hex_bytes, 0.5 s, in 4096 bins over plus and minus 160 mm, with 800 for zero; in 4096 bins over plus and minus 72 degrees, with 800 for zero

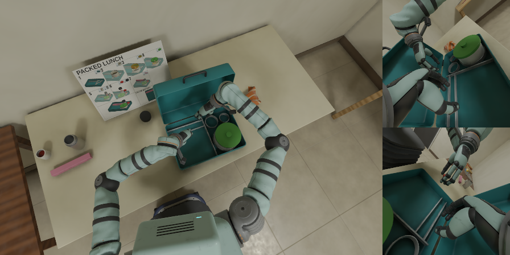R 104 911 362, 0 100 0, -93 0 -36, 24, tips 13 21 105, 17 57 106, 3 58 105. L 16 901 241, 1 100 1, -60 1 -80, 38, tips 13 -14 104, 18 -65 105, 3 -64 105. Base. Camera 1823, 5 95 32, 100 -5 0

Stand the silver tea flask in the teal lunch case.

8538E07657FC802872A697FF7CE8008008328008008347FF7038B57E07FD8007DD76080283A8008017CF8007FF7C18018018007FF
